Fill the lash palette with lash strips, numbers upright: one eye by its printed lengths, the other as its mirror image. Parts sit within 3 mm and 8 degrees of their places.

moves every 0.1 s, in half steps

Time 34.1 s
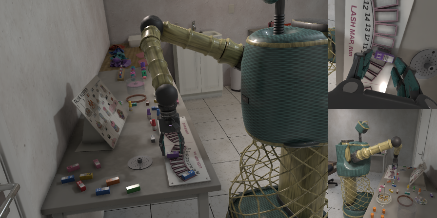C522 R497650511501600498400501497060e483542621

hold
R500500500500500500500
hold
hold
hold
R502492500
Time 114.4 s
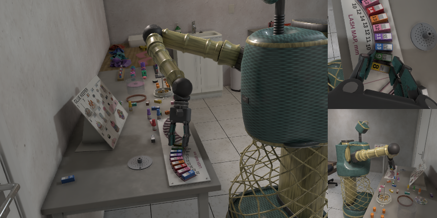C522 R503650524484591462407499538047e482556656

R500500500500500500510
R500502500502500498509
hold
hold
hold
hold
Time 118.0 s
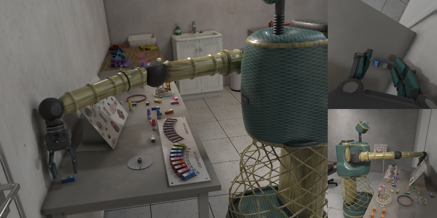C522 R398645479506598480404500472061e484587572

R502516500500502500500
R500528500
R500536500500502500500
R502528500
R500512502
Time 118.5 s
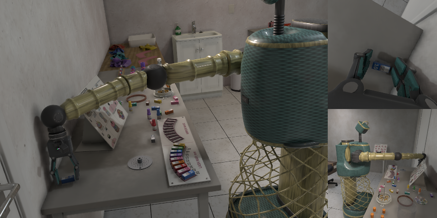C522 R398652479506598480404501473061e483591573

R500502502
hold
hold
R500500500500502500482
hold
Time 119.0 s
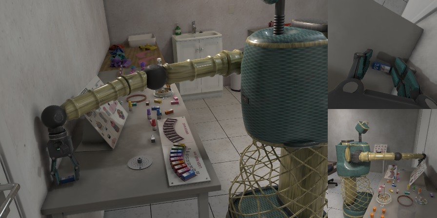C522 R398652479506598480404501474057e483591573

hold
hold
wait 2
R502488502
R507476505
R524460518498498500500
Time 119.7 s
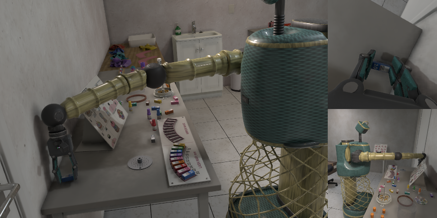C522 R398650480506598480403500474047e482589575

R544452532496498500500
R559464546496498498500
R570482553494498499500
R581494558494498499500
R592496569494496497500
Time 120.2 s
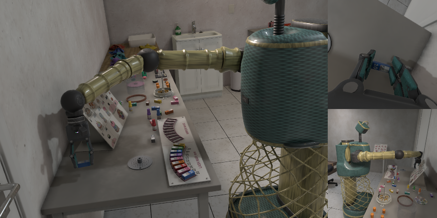C522 R415643492504597476404497473047e474578609

R601496576494496497500
R603500578494496497500
R605500575494496497500
R603498576494496497500
R603500576496496496500
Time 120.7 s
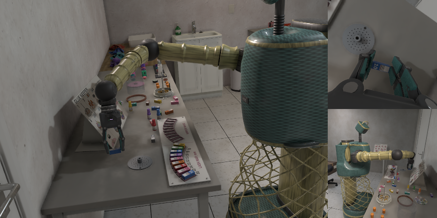C522 R442643512505595470405495470047e476572644

R603500576496498496500
R605498575494498499500
R603498576494496499500
R603500576494496497500
R603500576494496497500e539506598
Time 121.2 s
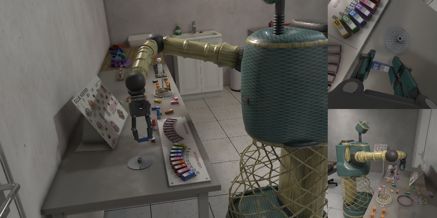C522 R469643533506593465405494468047e484570672

R603500576494496499500e542508596
R600500574496496498500e544508592
R592502567496498498500e543510580
R574504552496498498500e537512562
R550510537
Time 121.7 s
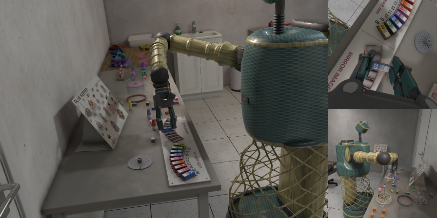C522 R493643552506591460406492467047e495572695

R526516519
R511516505
R504512500
hold
hold
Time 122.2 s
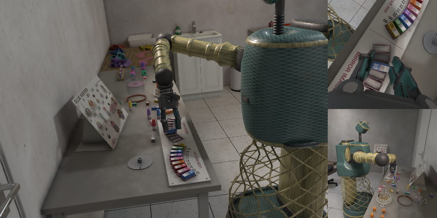C522 R497646555507591460406492466047e497574697

R500500500
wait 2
R498500500
R496504498
R496506498
R500508498
R502506500
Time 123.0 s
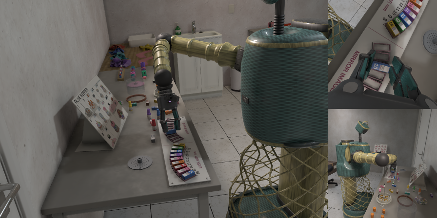C522 R496648554507591460406493466047e497574697

R502504500
R502502502
R502502504
R503502506
hold
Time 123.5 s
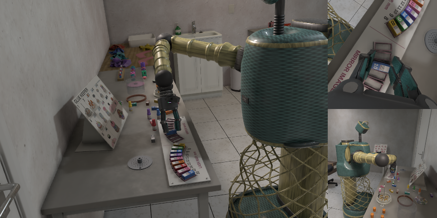C522 R497648555507591460406492466047e497575698

R502502502502500500500
R502504498510500499500
R502508496516500500500
R499510494520500500500
R499508494522500500500
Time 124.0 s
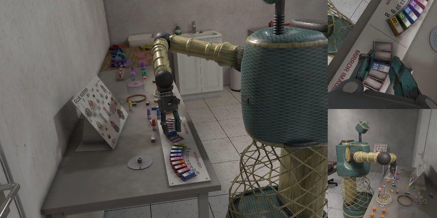C522 R497650554507595469406495466047e493571691

R499506494520500500500
R499506494516500500500
R500502496510500501500
hold
hold
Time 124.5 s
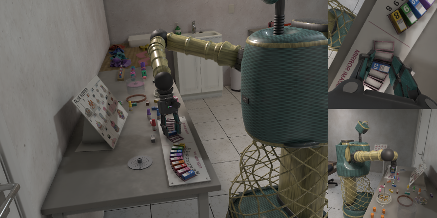C522 R497651553507598481406500466047e489567682

hold
R500500498
hold
R500502498
hold
hold
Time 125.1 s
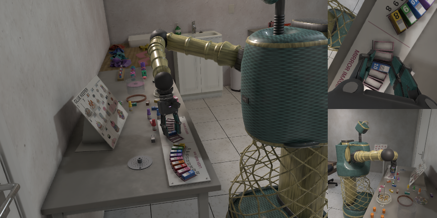C522 R497651553507598481406500466047e489567682

R500502500500500498510
R500502500500500498509
hold
hold
hold
R500498498
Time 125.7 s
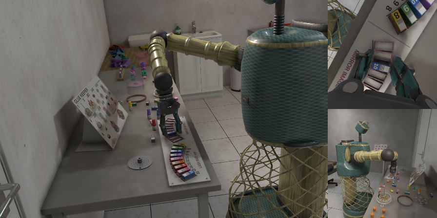C522 R497651553507598481406500466056e489567682

R500494498
R500488500
R499470508500506500505e509492513
R494444519502514500500e519480526
R489428543506530495500
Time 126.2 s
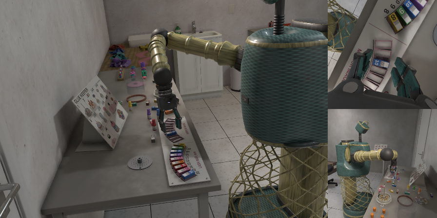C522 R496644555506598481404501470061e491565685

R480428573509548493500
R474444597511564491500
R470470612513576491500
R468490618515580490500e568504589
R466498618515580492500e567514585
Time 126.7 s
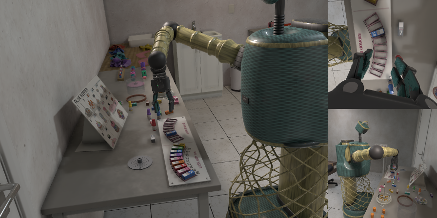C522 R488632582504599487405508531061e508560707

R467502620513582495500e569522577
R467502622514584497500
R468512618514580497500
R468528614514578499500
R472546597512568501500
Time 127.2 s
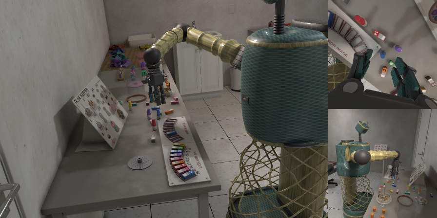C522 R479634614501600496454504589061e527567727

R478564575508552501500
R487560548506532501500
R496540521504516500500
R500518504
R500508500
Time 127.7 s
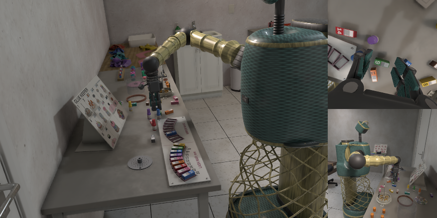C522 R476646626501600500480500598061e532573732

R500504500
R500502500
hold
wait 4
R502498500
hold
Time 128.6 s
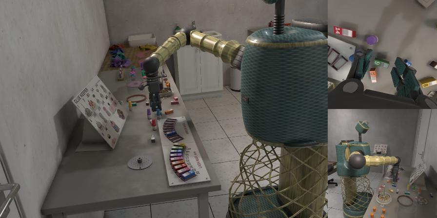C522 R476647626500600500480500598061e533573732

hold
hold
R502506500500502500500
R502514502
R504522502e500516504
R504528502
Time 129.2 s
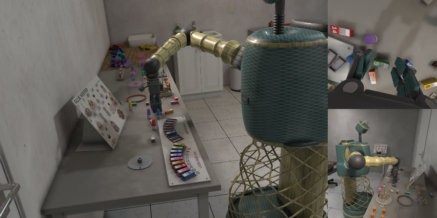C522 R476650626500600500481500598061e533575732

R504524500
R502512500
hold
hold
R500500498500500502482
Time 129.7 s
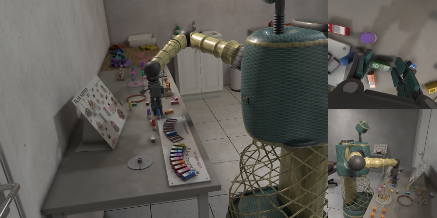C522 R477653627500600500481500598061e533576733

hold
hold
hold
hold
hold
R500490500
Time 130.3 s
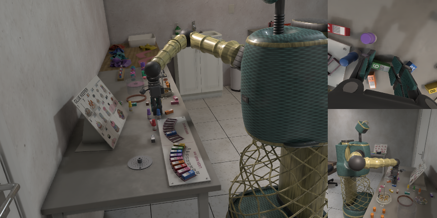C522 R477653627500600500481500598047e533576733

R500478500
R500452498
R502430496
R504420483500490498500
R510426465498476498500
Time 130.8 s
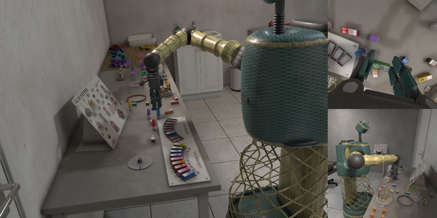C522 R477639625500600499478501598047e534572732

R519450434496456500500
R526476409492440501500
R531492390490428503500e438474444
R535496380488420503500e431476437
R537500377488416505500e428478429
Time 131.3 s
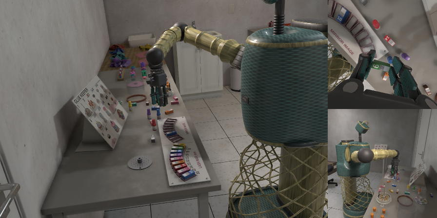C522 R484632600501600493428505569047e519563719

R537500375487418507500
R537500375487418507500
R537500375487416509500
R535500378487418511500e434494410
R534504382485422512500e438504410
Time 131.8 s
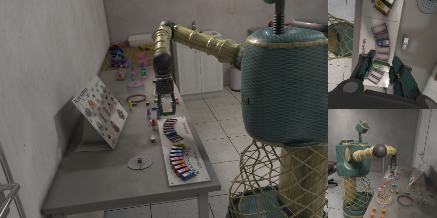C522 R495632566502599485400501497047e500557695

R529516396487432511500e445510419
R524534419489446509500
R515556448493466507500
R507566475494484505500
R503550492
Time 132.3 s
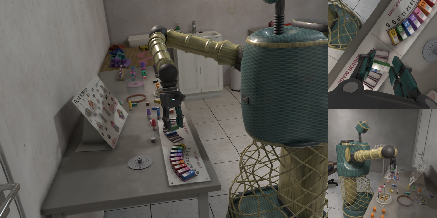C522 R500643547503598478411492456047e489562678

R502528500
R500512500500500500500
R500508500
hold
hold
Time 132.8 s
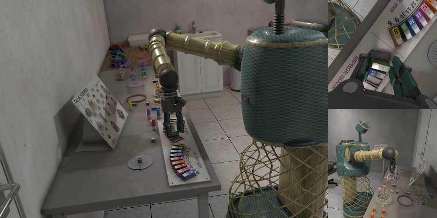C522 R500647547503597478411492455047e488564678

hold
R498502500
R498506500
R498510500500498500500
R498510500
R500508500
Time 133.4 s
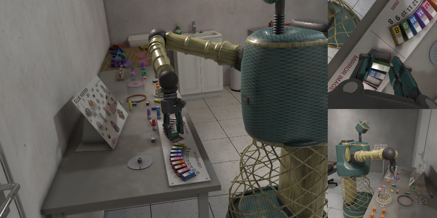C522 R499649548503597478411492454047e488565678

R500506500
R502504500
R502502502
R503502506
hold
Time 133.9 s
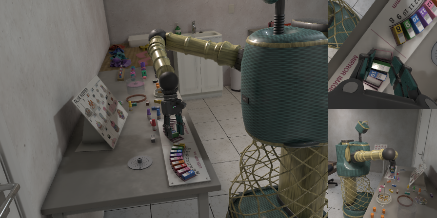C522 R500650548503597478411492454047e488565679

R500502504502500500500
R500504502508500501500
R500506500512500503500
R500508496518500502500e483490458
R499510494522500502500e480486446
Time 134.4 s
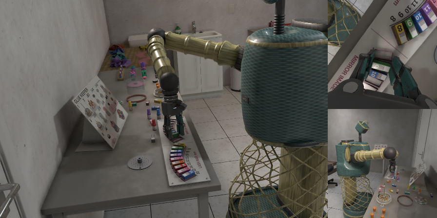C522 R500651548502599485411495454047e486564673

R499510494522500502500e484478441
R499510494519500504500
R500508496512500503500
R500508498504500502500
hold
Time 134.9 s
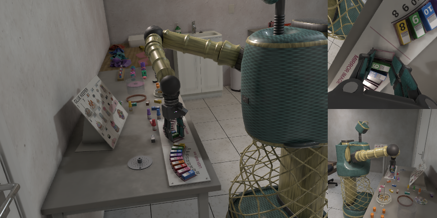C522 R500652547500600501411500454047e483559661

R500506498
hold
R500500500500500500500
hold
hold
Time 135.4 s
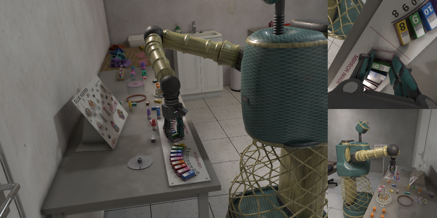C522 R500652547500600501411500454047e483559661

hold
R500500498500500500510
R500504498500500500509
R500506498
hold
